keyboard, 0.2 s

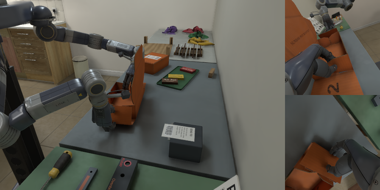R -130 477 679, 13 55 82, -10 83 -54, 37, tips 15 24 124, 24 74 125, 7 77 125, -10 40 66, -22 39 59. L -98 491 983, -30 89 -33, -1 34 94, 0, tips 16 -41 123, 26 -51 125, 7 -53 127, -10 -43 56, -22 -41 50. Base. Camera 539, 0 48 88, 100 1 0

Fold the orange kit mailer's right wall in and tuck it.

R> d1 r14 w7 i7 l1 x26 thumb 1 13 -4 index -1 -6 -1 middle -1 -6 -2 ring 0 0 -1 little 0 1 -1
